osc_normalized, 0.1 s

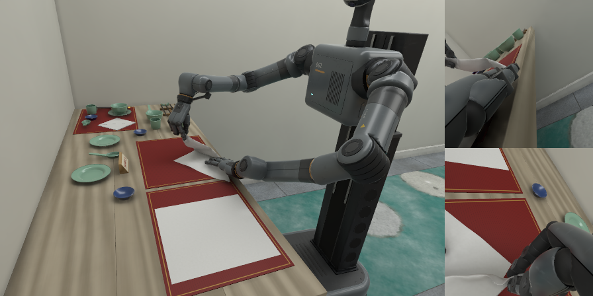R 620 -195 880, -15 -13 -98, 72 67 -20, 0, tips 16 39 124, 24 51 125, 6 44 66, -13 41 59. L 474 -49 737, 11 -33 -94, -31 88 -35, 28, tips 58 -103 74, 33 -143 96, 6 -153 101, -22 -144 97. Base. Camera 760 849 1319, -26 -87 -42, -96 26 5

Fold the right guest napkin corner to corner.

[0.025, 0.023, -0.027, -0.026, 0.023, 0.001, 1.00, 0.000, 0.000, 0.000, 0.000, 0.000, 0.000, 0.000, 0.000, 0.000, 0.000, 0.000, 0.000, 0.000, 0.000, 0.000, 0.000, 0.000, 0.000, 0.44, 0.000, 0.000, 0.000, 0.000, 0.000, 0.000, 0.000, 0.000, 0.000, 0.000, 0.000, 0.000, 0.000, 0.000, 0.000]
